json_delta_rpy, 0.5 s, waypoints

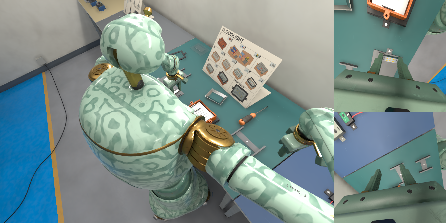R 307 -428 190, 0 0 -100, -84 54 0, 52. L 363 177 102, 1 1 -100, -97 23 -1, 39. Base. Camera -97 -331 855, 34 49 -81, 65 -74 -18

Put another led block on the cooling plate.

{"right": {"position": {"x": -0.1, "y": -0.2, "z": -0.1}, "rotation": {"roll": 0.1, "pitch": 0.0, "yaw": 0.0}}, "left": {"position": {"x": -13.6, "y": -158.0, "z": -5.6}, "rotation": {"roll": -0.3, "pitch": 0.5, "yaw": -3.3}, "grip": 0.27}, "base": {"forward": 0.1, "left": -0.2, "turn_left": 0.0}}
